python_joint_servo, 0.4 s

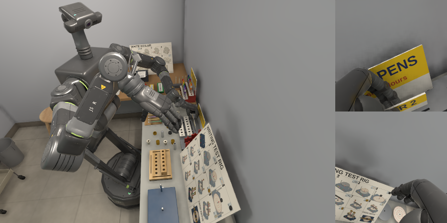R joints 91 55 -44 101 73 -108 36, 459 -315 526, 0 0 -100, 100 0 0, 96, tips 15 -12 123, 21 106 124, 4 106 125, -13 107 122, -28 104 102. L joints 49 43 -81 99 6 -58 104, 523 175 75, 26 -22 -94, -93 -34 -17, 0, tips 15 -40 124, 24 -54 126, 6 -55 125, -10 -40 61, -21 -40 55. Torso joints 384. Base. Camera 599 -689 928, -21 71 -67, 97 25 -4
right.servo_j([1.590, 0.959, -0.771, 1.771, 1.273, -1.883, 0.627])
right.gripper.move(0.096)
right.move_thumb(0.015, -0.012, 0.123)
right.move_index(0.021, 0.106, 0.124)
right.move_middle(0.004, 0.106, 0.125)
right.move_ring(-0.013, 0.107, 0.122)
right.move_little(-0.028, 0.104, 0.102)
left.servo_j([0.857, 0.758, -1.419, 1.734, 0.106, -1.006, 1.815])
left.gripper.move(0.000)
left.move_thumb(0.015, -0.040, 0.124)
left.move_index(0.024, -0.054, 0.126)
left.move_middle(0.006, -0.055, 0.125)
left.move_ring(-0.010, -0.040, 0.061)
left.move_little(-0.021, -0.040, 0.055)
torso.move(0.384)
base.move(0.000, 0.000, 0.000)

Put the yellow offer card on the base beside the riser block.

right.servo_j([1.592, 0.958, -0.772, 1.770, 1.273, -1.884, 0.626])
left.servo_j([0.893, 0.775, -1.438, 1.765, 0.136, -1.025, 1.815])
left.move_thumb(0.015, -0.046, 0.123)
left.move_index(0.023, -0.051, 0.125)
left.move_middle(0.006, -0.053, 0.124)
left.move_ring(-0.010, -0.041, 0.060)
left.move_little(-0.021, -0.041, 0.053)
